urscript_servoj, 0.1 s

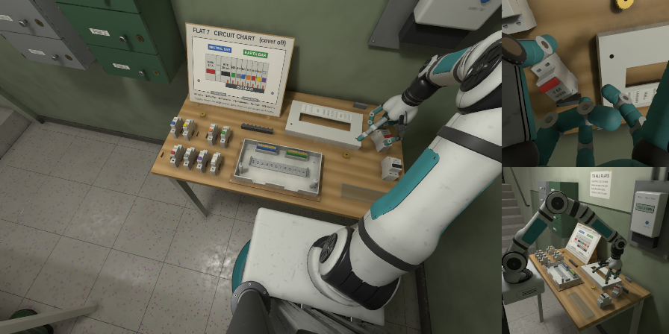R joints 19 31 97 5 56 -47, 578 -162 111, -4 9 -100, 90 43 0, 62, tips 0 -59 147, 111 -36 130, 17 23 147, -17 23 146, 20 7 93. Torso joints 685. Base. Camera 3 200 760, 43 10 -90, 23 -97 0
servoj([0.3362, 0.5498, 1.6901, 0.0825, 0.9722, -0.8266])
rq_move(155)
set_thumb([0.000, -0.059, 0.147])
set_index([0.111, -0.036, 0.130])
set_middle([0.017, 0.023, 0.147])
set_ring([-0.017, 0.023, 0.146])
set_little([0.020, 0.007, 0.093])
set_torso([0.685])
set_base([0.000, 0.000, 0.0000])

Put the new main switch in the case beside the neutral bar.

servoj([0.3835, 0.6418, 1.5485, 0.0865, 1.0285, -0.8377])
rq_move(156)
set_ring([-0.016, 0.023, 0.146])
set_base([0.000, 0.000, -0.0003])
